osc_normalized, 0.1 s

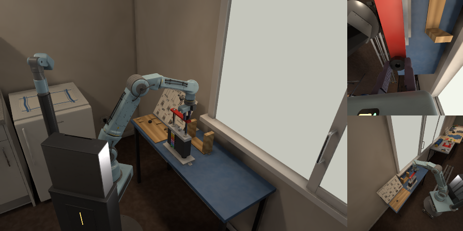R 414 -398 330, 0 0 -100, 81 -58 0, 28. Base. Camera -909 -572 1108, 85 17 -50, 22 -98 3

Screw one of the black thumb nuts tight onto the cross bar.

[-0.001, 0.004, 0.000, 0.000, 0.000, -0.018, 1.00, 0.000, 0.000, 0.000]
